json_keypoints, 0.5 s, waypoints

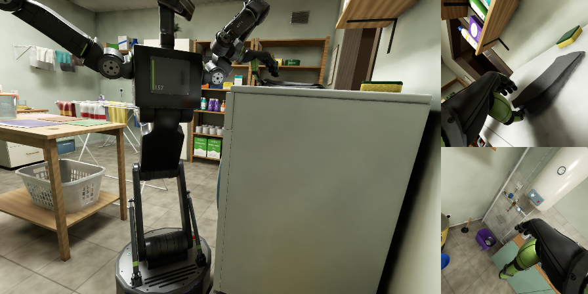R 335 -331 1435, 23 -7 -97, 91 -33 24, 96, tips 15 -12 123, 21 106 124, 4 106 125, -13 107 122, -28 104 102. L 321 331 1210, 6 57 -82, -17 -80 -57, 50, tips 15 -15 124, 21 -79 126, 4 -80 125, -13 -80 122, -27 -82 109. Camera 1027 -208 1135, -87 43 -24, 43 90 6
{"right": {"points": [306.6, -322.3, 1551.0, 281.8, -311.7, 1420.4, 387.6, -349.9, 1448.8], "thumb": [15.0, -12.0, 123.1], "index": [21.1, 105.6, 124.2], "middle": [4.0, 106.3, 125.3], "ring": [-12.5, 106.7, 121.6], "little": [-28.1, 104.4, 102.2]}, "left": {"points": [314.1, 262.6, 1308.9, 315.0, 302.8, 1190.5, 327.1, 358.9, 1230.2], "thumb": [15.1, -14.6, 124.0], "index": [20.9, -79.2, 125.6], "middle": [4.1, -79.6, 125.3], "ring": [-12.7, -80.4, 121.7], "little": [-27.3, -82.2, 109.1]}}

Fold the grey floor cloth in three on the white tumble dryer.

{"right": {"points": [306.4, -322.1, 1551.0, 281.7, -311.5, 1420.5, 387.5, -349.7, 1448.9]}, "left": {"points": [314.3, 264.8, 1308.4, 315.2, 305.0, 1190.0, 327.3, 361.2, 1229.9], "thumb": [15.3, -14.2, 124.0], "index": [20.8, -79.3, 125.6], "middle": [4.1, -79.6, 125.2], "ring": [-12.7, -80.6, 121.7], "little": [-27.2, -82.0, 109.1]}}
